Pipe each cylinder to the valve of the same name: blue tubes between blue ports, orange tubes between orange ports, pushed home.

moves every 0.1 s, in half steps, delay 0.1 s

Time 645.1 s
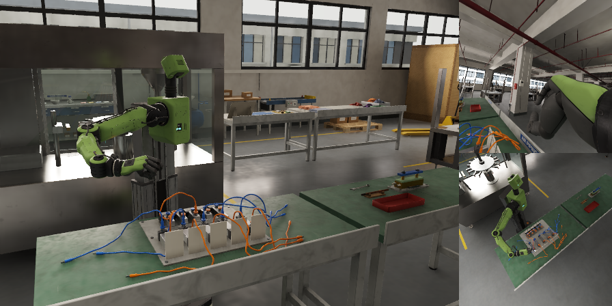C515 R435611584578557526562432460008t518530606i518564608m506543574r490540566e351587641

B526498442
B522498452
B518498462
R501498503 B513499473
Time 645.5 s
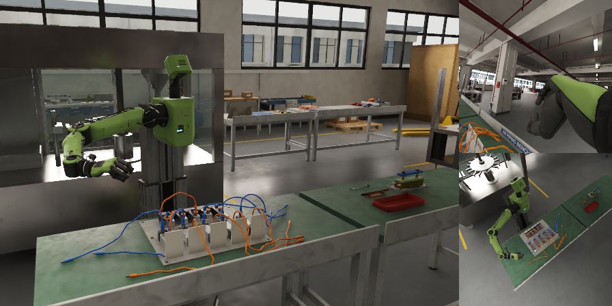C515 R410611574582557510553432449008t518530606i518564608m506543574r490540566e338587648

R503500503 B507499486
R505498504
R503498503
hold
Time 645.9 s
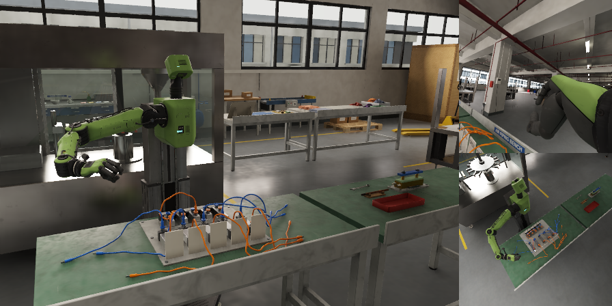C515 R405611573582557507551432447008t518530606i518564608m506543574r490540566e337587649

hold
hold
hold
hold
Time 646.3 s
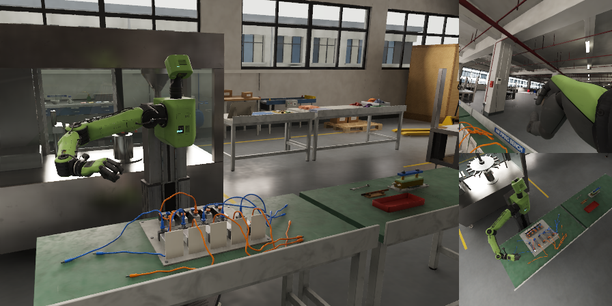C515 R405611573582557507551432447008t518530606i518564608m506543574r490540566e337587649

R503516493496508500500 B500500500
R507534484492516499500
R511552474487524499500
R514564469487530501500
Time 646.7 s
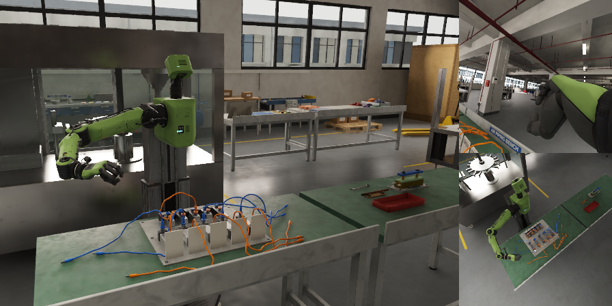C515 R406615571583556500548431446008t518530606i518564608m506543574r490540566e337590649

R514570469486534502500
R514568469487534505500
R513566471490534507500
R511566470491534509500
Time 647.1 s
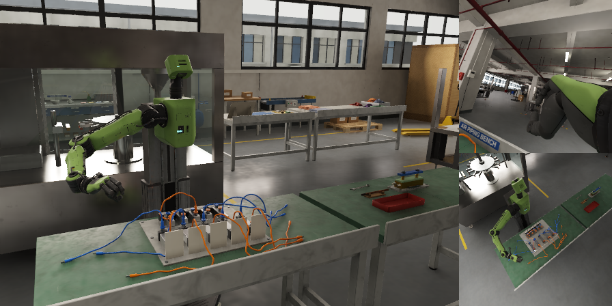C515 R409631563577557472534425443008t518530606i518564608m506543574r490540566e340607654

R510566472493536510500
R510564474497534512500
R509562475500534515500
R508560477501532518500
